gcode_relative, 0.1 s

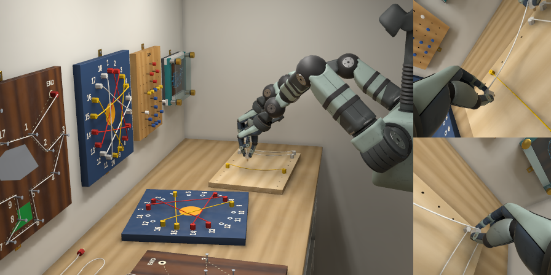R 671 -116 909, 0 1 -100, 98 17 0, 2, tips 12 29 105, 13 49 106, 6 37 53, -8 36 47. L 568 60 906, 0 0 -100, -99 -16 0, 1, tips 12 -30 105, 13 -50 106, 6 -38 52, -8 -35 47. Base. Camera -274 1685 1482, 51 -82 -27, -85 -53 -1

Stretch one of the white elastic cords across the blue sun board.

T1 G91 G1 X0.1 Y1.8 Z0.2 A0.0 B0.0 C0.0 S0.3
T2 G91 G1 X0.0 Y1.8 Z-0.2 A-0.2 B0.0 C0.0 S0.0
M100 (base) -3.5 18.2 2.8
